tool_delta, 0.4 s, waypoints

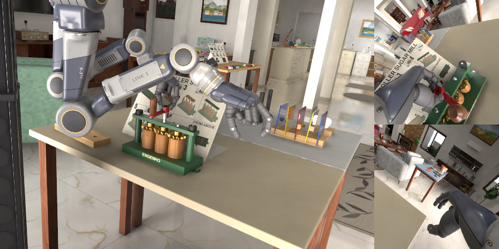R 178 238 749, 34 94 0, 87 -32 -37, 50, tips 15 14 125, 24 79 125, 6 79 125, -10 40 66, -22 39 60. L -44 280 1090, -1 100 1, -88 0 -48, 16, tips 15 -29 125, 23 -60 125, 6 -62 125, -10 -43 56, -22 -41 51. Base. Camera 479, 3 30 95, 99 -10 0

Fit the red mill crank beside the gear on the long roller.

R500500500500500500501t500500500i500500500r500500500l500500500 L499500504493507502485t502476492i499511496m499512495r500500500l500500500
